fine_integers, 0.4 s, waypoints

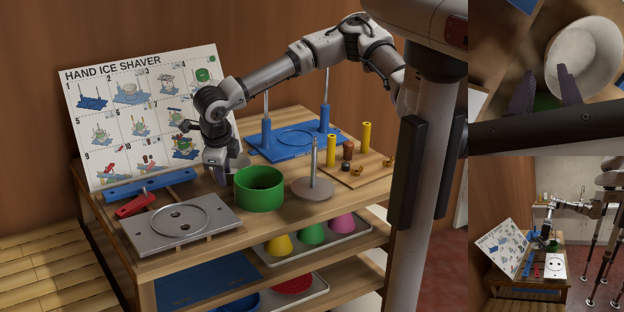R 688 217 35, 23 -20 -95, 73 -62 30, 30. Camera -430 697 740, 80 -36 -47, -43 -90 -2
68820,21657,3486,25943,11964,1804,2998

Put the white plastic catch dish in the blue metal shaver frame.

68942,21585,2974,25897,12085,1849,0
